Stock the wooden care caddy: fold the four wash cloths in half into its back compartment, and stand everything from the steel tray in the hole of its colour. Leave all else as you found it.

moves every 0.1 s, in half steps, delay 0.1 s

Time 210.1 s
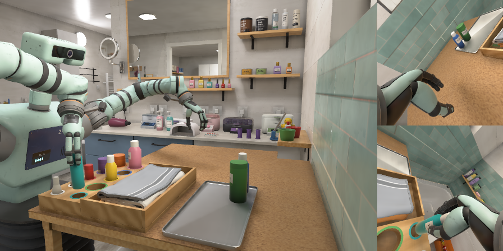C508 R430547406500600500527500404022t513520605i519554605m503555605e397486363 L507541514501600501413500549042t513488605i518434606m504433605e436502579

R498510498
R498504498
hold
hold
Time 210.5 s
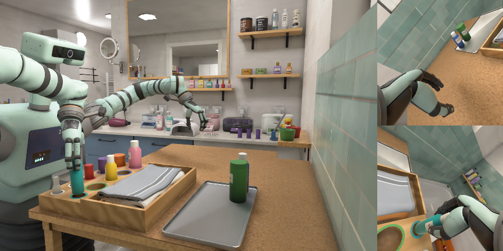C508 R430548406500600500527500404022t513520605i519554605m503555605e398487362 L507541514501600501413500549042t513488605i518434606m504433605e435502579

R500498500504500502500
R502502498506500504500
R500504498
R498504500
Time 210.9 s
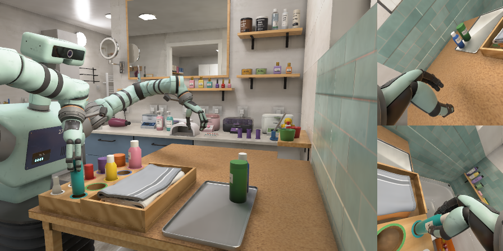C508 R431549406498600502527503404022t513520605i519554605m503555605e398488362 L507541514501600501413500549042t513488605i518434606m504433605e436502579

R498504500
R498504500
R496506500
R496508498
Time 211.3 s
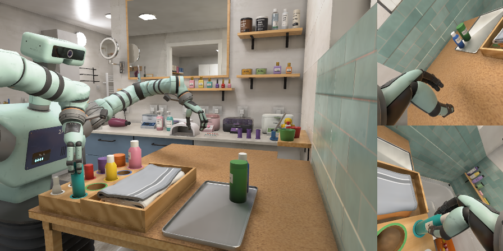C508 R431551406498600502527503404022t513520605i519554605m503555605e399489362 L507541514501600500413500549042t513488605i518434606m504433605e435502579

R498510498
R498512500
R498512500
R498512500
